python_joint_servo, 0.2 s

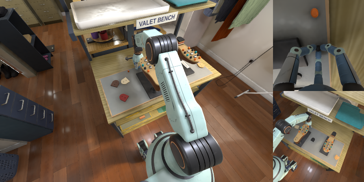R joints 9 52 60 1 60 30, 627 -99 32, 0 -1 -100, 78 -62 0, 11, tips 0 -15 146, 12 7 146, -10 5 146. Torso joints 266. Base. Camera 37 181 661, 49 -22 -84, -41 -91 0
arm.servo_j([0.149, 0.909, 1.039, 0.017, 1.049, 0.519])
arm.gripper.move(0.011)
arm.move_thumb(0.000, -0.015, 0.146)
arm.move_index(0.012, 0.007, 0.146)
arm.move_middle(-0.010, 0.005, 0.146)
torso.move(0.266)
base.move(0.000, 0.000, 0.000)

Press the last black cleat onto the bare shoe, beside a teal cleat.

arm.servo_j([0.111, 0.886, 1.069, 0.010, 1.042, 0.609])
arm.gripper.move(0.000)
arm.move_thumb(0.000, -0.008, 0.143)
arm.move_index(0.001, 0.001, 0.140)
arm.move_middle(0.000, 0.001, 0.140)
